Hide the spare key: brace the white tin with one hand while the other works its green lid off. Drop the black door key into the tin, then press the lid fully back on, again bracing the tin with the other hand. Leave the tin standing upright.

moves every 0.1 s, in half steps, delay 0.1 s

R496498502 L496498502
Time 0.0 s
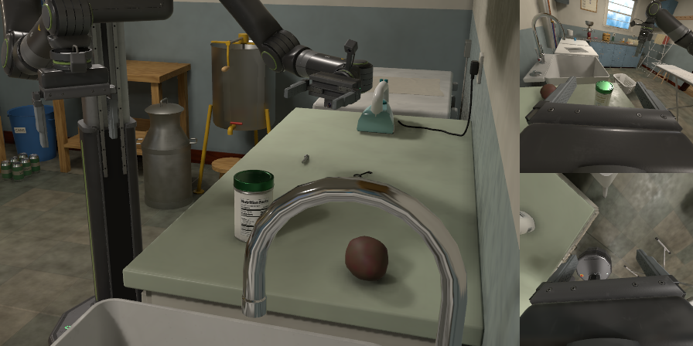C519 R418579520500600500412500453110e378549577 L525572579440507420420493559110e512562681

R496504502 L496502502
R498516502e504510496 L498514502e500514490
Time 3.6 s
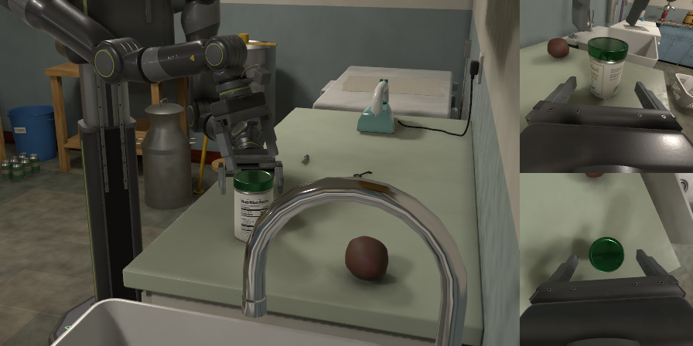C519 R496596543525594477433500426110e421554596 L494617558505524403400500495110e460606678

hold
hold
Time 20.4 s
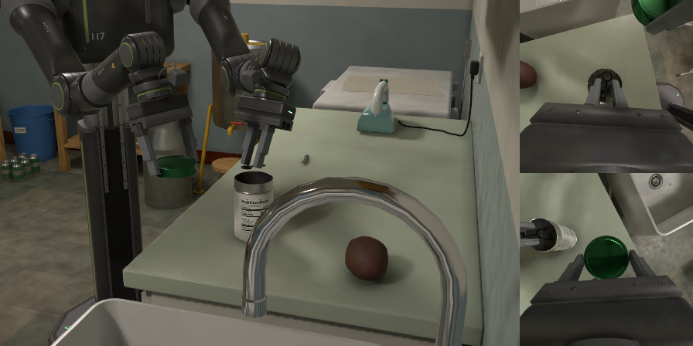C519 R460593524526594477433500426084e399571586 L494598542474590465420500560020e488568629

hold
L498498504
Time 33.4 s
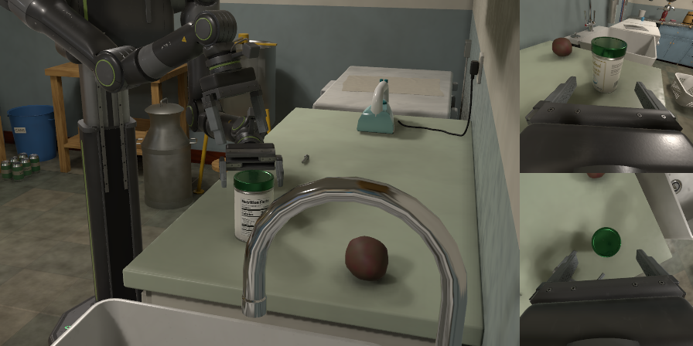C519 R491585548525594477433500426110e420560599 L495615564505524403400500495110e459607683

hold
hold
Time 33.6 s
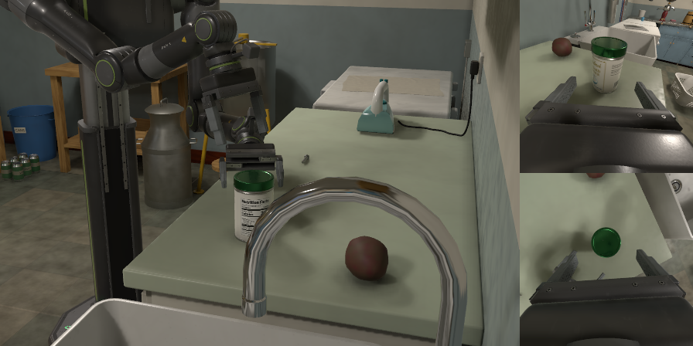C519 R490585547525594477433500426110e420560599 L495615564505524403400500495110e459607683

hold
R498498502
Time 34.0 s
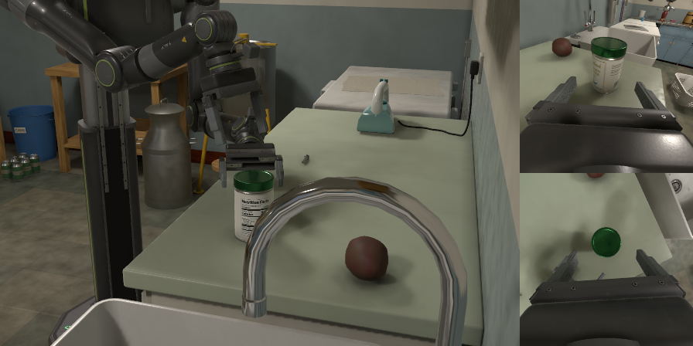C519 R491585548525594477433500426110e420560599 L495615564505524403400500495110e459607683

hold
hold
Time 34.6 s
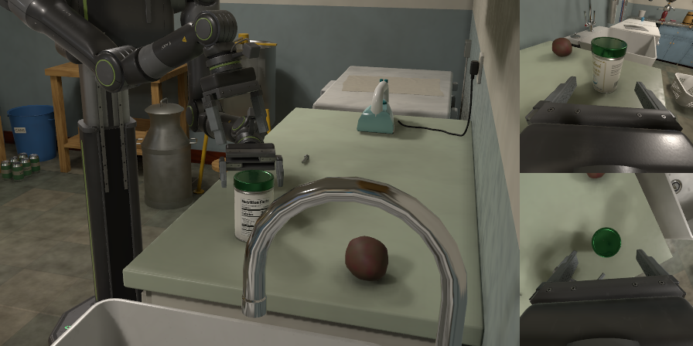C519 R491585548525594477433500426110e420560599 L495615564505524403400500495110e459607683

hold
hold
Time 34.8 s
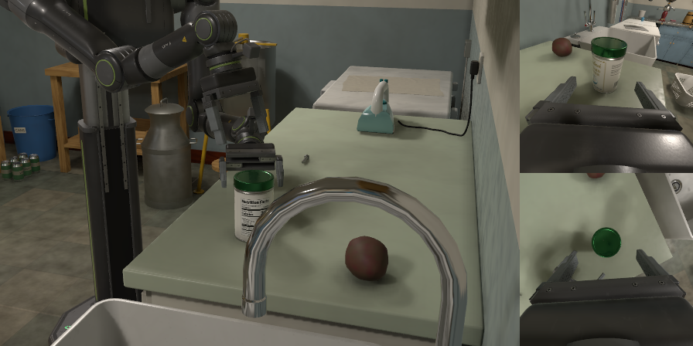C519 R491585548525594477433500426110e420560599 L495615564505524403400500495110e459607683

hold
hold
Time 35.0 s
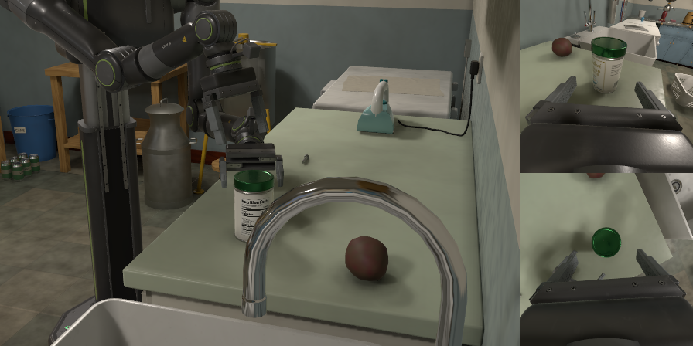C519 R491585548525594477433500426110e420560599 L495615564505524403400500495110e459607683

hold
hold
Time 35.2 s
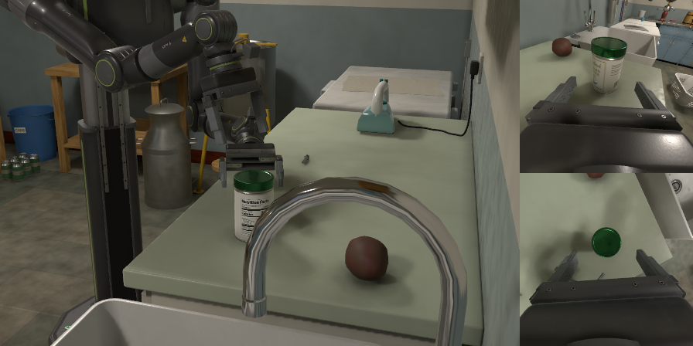C519 R491585548525594477433500426110e420560599 L495615564505524403400500495110e459607683

hold
hold
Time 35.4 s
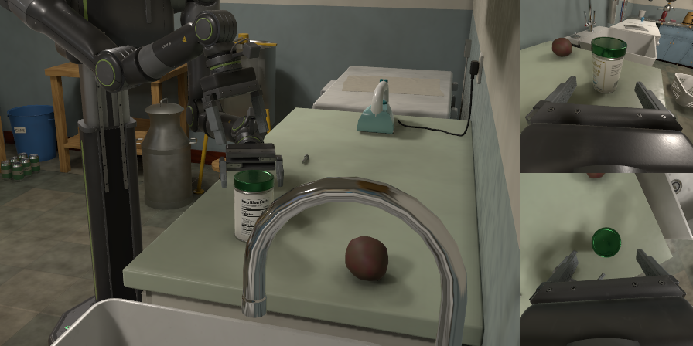C519 R491585548525594477433500426110e420560599 L495615564505524403400500495110e459607683

done
